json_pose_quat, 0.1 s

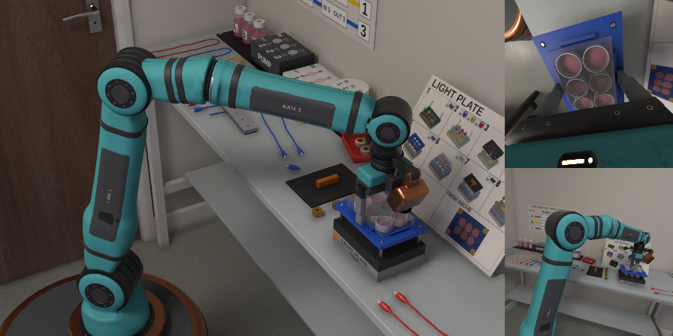R 607 -392 115, 0 0 -100, 99 11 0, 98. Base. Camera -118 -1504 1110, 30 77 -56, 93 -37 -2
{"arm": {"position": [0.607, -0.392, 0.115], "rotation": [0.002, -0.666, -0.746, 0.001], "gripper": 0.098}, "base": [0.000, 0.000, 0.000]}

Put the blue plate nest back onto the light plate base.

{"arm": {"position": [0.606, -0.392, 0.112], "rotation": [0.001, -0.666, -0.746, 0.001], "gripper": 0.088}}
